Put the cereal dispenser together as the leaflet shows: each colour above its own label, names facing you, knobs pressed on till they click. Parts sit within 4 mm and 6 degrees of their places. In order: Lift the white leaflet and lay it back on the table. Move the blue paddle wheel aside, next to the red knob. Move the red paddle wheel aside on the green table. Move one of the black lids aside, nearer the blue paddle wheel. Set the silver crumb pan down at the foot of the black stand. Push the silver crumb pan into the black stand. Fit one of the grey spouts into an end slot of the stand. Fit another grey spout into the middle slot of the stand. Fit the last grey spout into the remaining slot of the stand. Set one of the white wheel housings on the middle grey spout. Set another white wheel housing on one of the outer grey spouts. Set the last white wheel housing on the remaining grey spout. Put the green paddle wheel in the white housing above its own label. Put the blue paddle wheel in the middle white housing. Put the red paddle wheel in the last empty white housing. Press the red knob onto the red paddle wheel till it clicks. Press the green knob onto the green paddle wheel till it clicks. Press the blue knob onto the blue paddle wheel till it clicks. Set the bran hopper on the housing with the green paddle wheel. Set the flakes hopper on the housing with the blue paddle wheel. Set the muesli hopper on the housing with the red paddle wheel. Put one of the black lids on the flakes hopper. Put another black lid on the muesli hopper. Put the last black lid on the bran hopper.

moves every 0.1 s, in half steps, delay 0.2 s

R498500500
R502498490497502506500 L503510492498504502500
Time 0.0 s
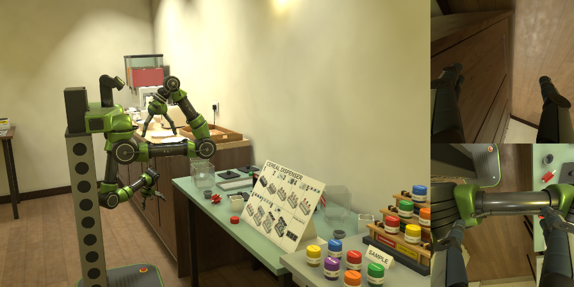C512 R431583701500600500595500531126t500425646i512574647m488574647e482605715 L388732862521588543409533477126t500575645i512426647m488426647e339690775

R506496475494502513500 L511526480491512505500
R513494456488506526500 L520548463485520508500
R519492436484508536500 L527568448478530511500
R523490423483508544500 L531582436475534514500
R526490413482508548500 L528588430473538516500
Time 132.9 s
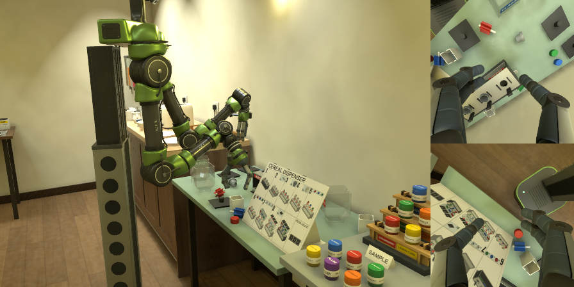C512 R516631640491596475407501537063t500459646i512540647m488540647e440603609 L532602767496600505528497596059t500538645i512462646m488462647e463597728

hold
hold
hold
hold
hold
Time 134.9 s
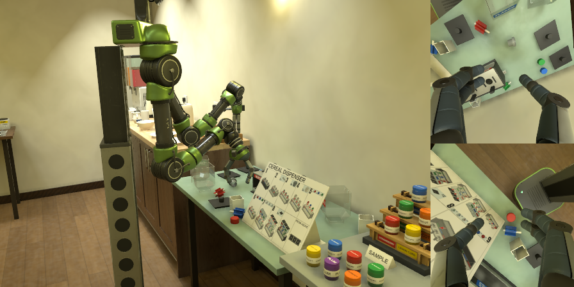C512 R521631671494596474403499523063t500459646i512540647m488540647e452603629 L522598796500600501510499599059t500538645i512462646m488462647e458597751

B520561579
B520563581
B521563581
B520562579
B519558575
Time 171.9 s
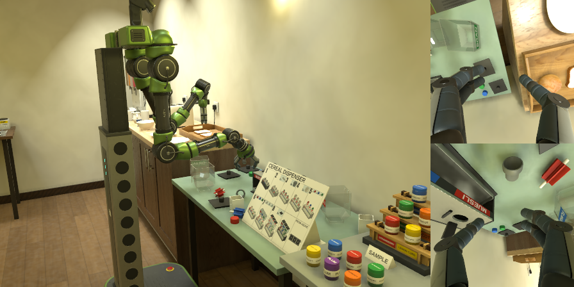C512 R534647754505586551400500510063t500459645i512539646m488539646e434603692 L476598872500600500490500600059t500538645i512462646m488462647e423597815

R463582477
R479566486
R488552492
R495534496
hold
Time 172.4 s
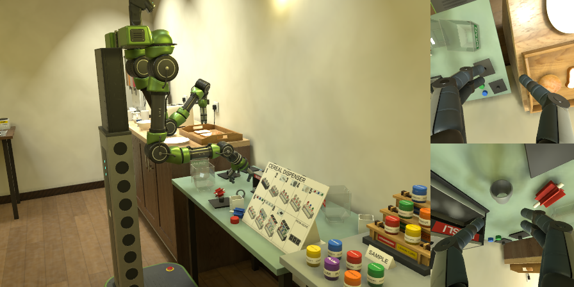C512 R526663750505586551400500510063t500459645i512539646m488539646e428602689 L476598872500600500490500600059t500538645i512462646m488462647e423597815

hold
hold
hold
hold
R498516499502502501500
R498532499
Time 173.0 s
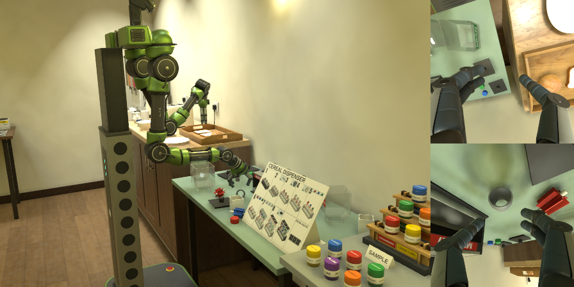C512 R526666750505586551400500510063t500459645i512539646m488539646e428602689 L476598872500600500490500600059t500538645i512462646m488462647e423597815

R498548499500504500500
R500552500501504498500
R500552500
R498546499t500504500i500496500m500496500
R498534499t500505500i500495500m500495500
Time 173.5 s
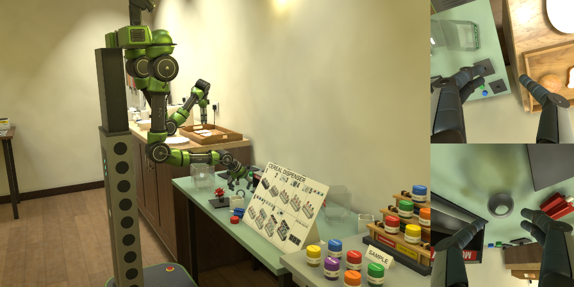C512 R526673750506586551401500512063t500459645i512539646m488539646e429603690 L476598872500600500490500600059t500538645i512462646m488462647e423597815

R498522499t500505500i500495500
R499512498t500505500i500495500m500495500
Rt500505500i500495500m500495500
Rt500505500i500495500m500495500
Rt500505500i500495500m500495500
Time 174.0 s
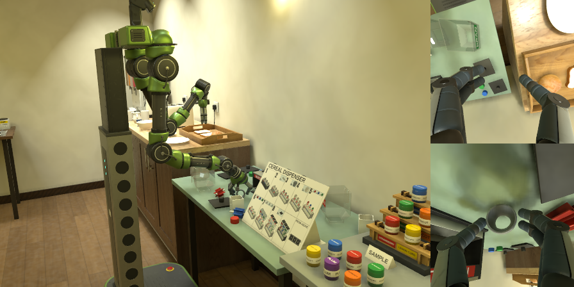C512 R526679750506586551401500512051t500465645i512534647m488534646e430603690 L476598872500600500490500600059t500538645i512462646m488462647e423597815

Rt500501500i500499500m500495500
Rt500499500m500495500
R498494499m500495500
R498472499498500501500m500495500
R498450499494498500500m500495500
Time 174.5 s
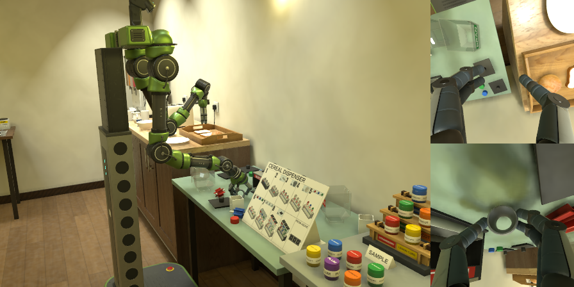C512 R526679750506586551401500512044t500468646i512532647m488527646e430603690 L476598872500600500490500600059t500538645i512462646m488462647e423597815

R501442498480494498500m500495500
R501448496468490497500t500506499i500496499m500497499
R502462494457488496500t500515496i500490498m500492497
R504472495454486495500t500522493i500484496m500487495
R504482493452488495500t500522493i500483496m500484495
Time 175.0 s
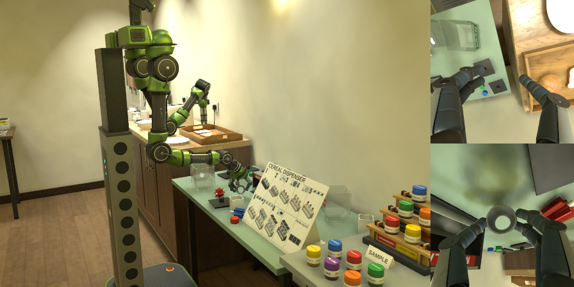C512 R526671750505591542400502509042t500468645i512530646m488523647e430603689 L476598872500600500490500600059t500538645i512462646m488462647e423597815

R504486493452488495500i500482496m500483495
R502492492449488496500
R502494494449488496500
R504496495449490496500
R505498497449490496500
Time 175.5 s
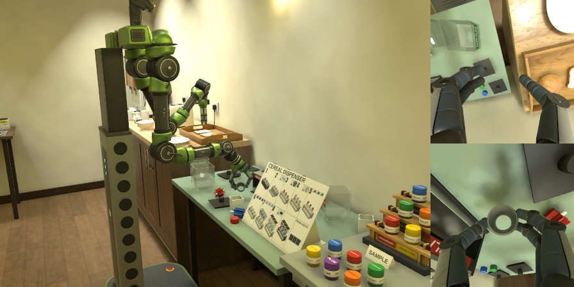C512 R527668748506599511400506499039t500470644i512530646m488523646e437603692 L476598872500600500490500600059t500538645i512462646m488462647e423597815

R504500499449492496500
R506502502449492496500
R506504502449494498500
R507506504449494498500
R507508506449496498500
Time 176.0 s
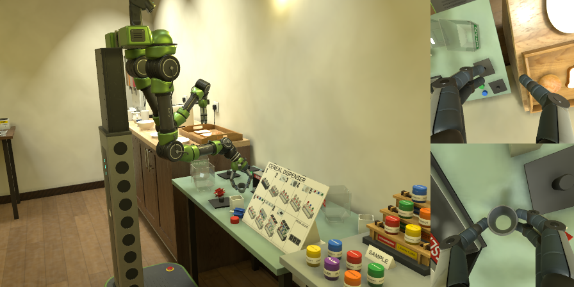C512 R528669747509596475401506489039t500470644i512530646m488523646e444603699 L476598872500600500490500600059t500538645i512462646m488462647e423597815

R506512508449496498500
R506516510449496498500
R506518510448496500500
R504518509454496500500
R502514507463498500500
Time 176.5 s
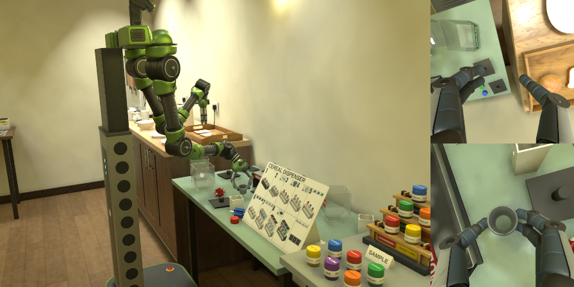C512 R529671747511584446401503485039t500470644i512530646m488523646e454601712 L476598872500600500490500600059t500538645i512462646m488462647e423597815

R501510502477498500500
R500504500
hold
hold
hold
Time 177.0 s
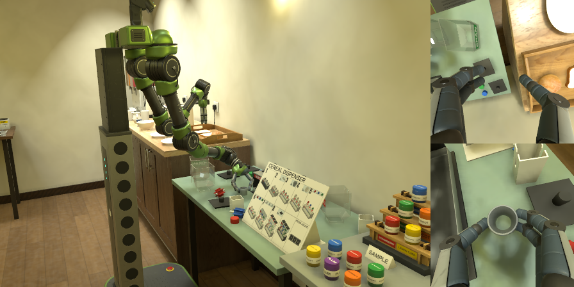C512 R530673748512571431401500483039t500470644i512530646m488523646e459598720 L476598872500600500490500600059t500538645i512462646m488462647e422597815

hold
R501512498504500501500
R501524498508500502500
R501530498
R501528498
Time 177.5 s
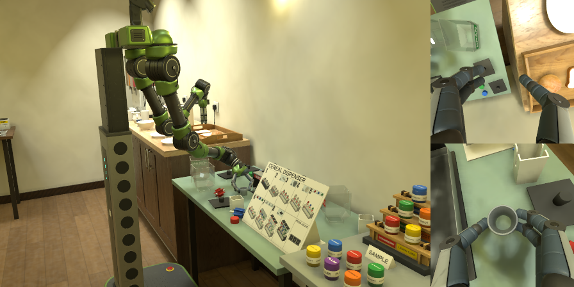C512 R530674748511572432401500483039t500470644i512530646m488523646e459598720 L476598872500600500490500600059t500538645i512462646m488462647e423597815

R501520498
hold
hold
hold
hold
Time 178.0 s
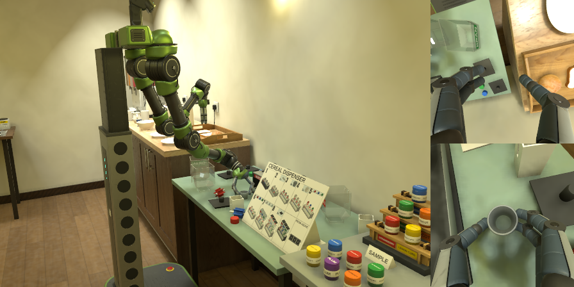C512 R530678748511573433401499483039t500470644i512530646m488523646e460597721 L476598872500600500490500600059t500538645i512462646m488462647e423597815

Rt500515497i500486497m500487496
Rt500505499i500495499m500495499
Rt500499500i500501500m500501500
Rt500498500i500502500m500502500
Rt500498500i500503500m500504500
Rt500497500i500504500m500504500
Rt500492500i500508500m500513500
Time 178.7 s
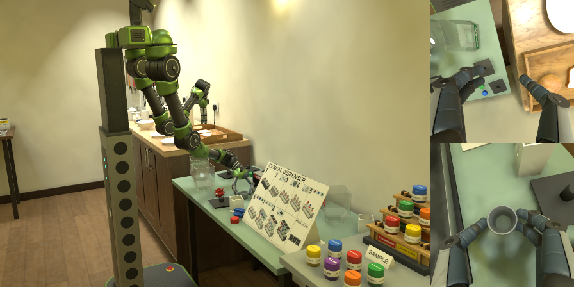C512 R530678748511574433401499483044t500467645i512532646m488526647e460597721 L476598872500600500490500600059t500538645i512462646m488462647e423597815

Rt500494500i500505500
Rt500496501
hold
R498494499m500501500
R499472498
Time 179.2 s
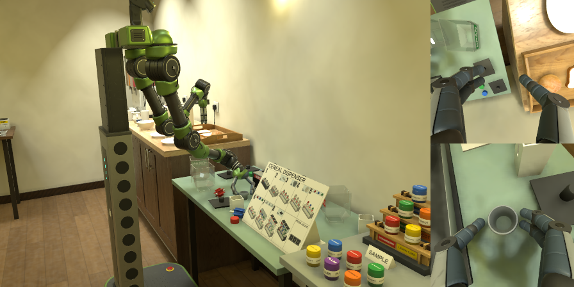C512 R530678748511574433401499483060t500461646i512538647m488538647e460597721 L476598872500600500490500600059t500538645i512462646m488462647e423597815

R499448498504502501500
R498440493515506500500
R496444486528512497500
R495456482538516496500
R496462478545518496500
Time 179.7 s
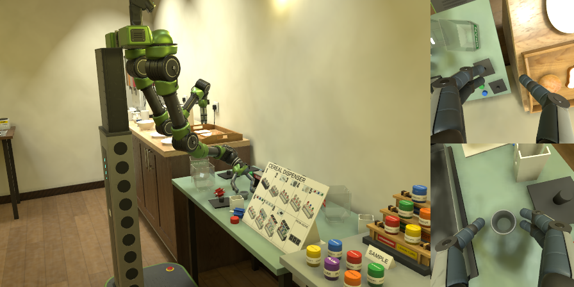C512 R530670748509579439401501487060t500461646i512538647m488538647e457599716 L476598872500600500490500600059t500538645i512462646m488462647e423597815

R498466479547520496500
R497468481547522496500t500501500i500499500
R498468485547524496500t500506499i500496500m500496500
R499470489547526496500t500501500i500499500m500499500
R500470494543528495500t500508499i500494500m500494500
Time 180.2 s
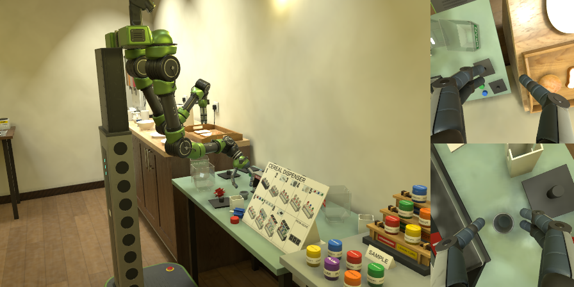C512 R530665745505593462400505500058t500462646i512537647m488537647e450602704 L476598872500600500490500600059t500538645i512462646m488462647e423597815

R501470498540530497500t500498500i500501500m500501500
R501474502538534498500t500498500i500501500m500501500
R503478505535536500500
R503488505531534500500
R502498507525528501500
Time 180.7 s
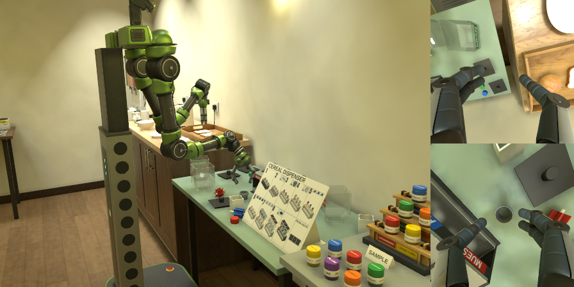C512 R530660746501599488403504522056t500463645i512536647m488536647e446603700 L476598872500600500490500600059t500538645i512462646m488462647e423597815

R501516504516520500500
R499526502
R500524500
hold
hold
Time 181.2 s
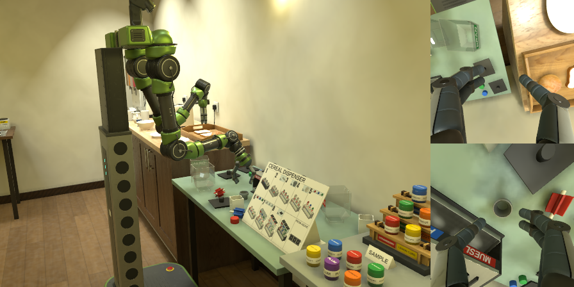C512 R530662747500600500406500535056t500463645i512536647m488536647e446603699 L476598872500600500490500600059t500538645i512462646m488462647e423597815

hold
hold
R498526499
R499550498501502502500
R499568498
R499568498t500504500i500496500m500496500
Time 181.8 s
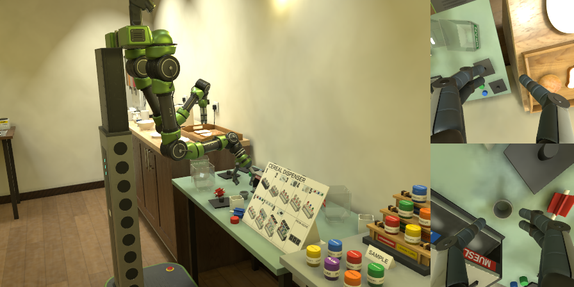C512 R530664747500600500406500535056t500463645i512536647m488536647e446603699 L476598872500600500490500600059t500538645i512462646m488462647e423597815

R498552499t500505500i500495500m500495500
R496534499t500505500i500495500m500495500
R498516499t500505500i500495500m500495500
Rt500505500i500495500m500495500
R499502498t500499500i500499500m500495500
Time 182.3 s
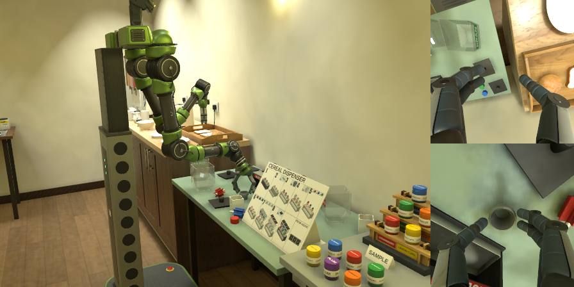C512 R530675747499600500407499536047t500467645i512532647m488532647e447603700 L476598872500600500490500600059t500538645i512462646m488462647e423597815

Rt500504499i500497499m500497499
Rt500513497i500491498m500491498
Rt500522493i500485496m500486496
R498496499t500522493i500484496m500484496
R498476499i500482496m500483496
